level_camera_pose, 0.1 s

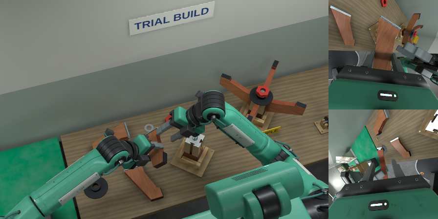R 31 1285 825, -64 77 0, 77 64 -2, 50. L -11 1308 772, 56 71 42, 62 -70 35, 49. Base. Camera 2368, 1 81 58, 100 -2 0
R508821456436577500577564498050 L497827443556571542562430535049 B500500500

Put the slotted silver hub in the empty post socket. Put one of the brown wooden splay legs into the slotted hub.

R504826456435576500576565498042 L497827443556571542562430535039
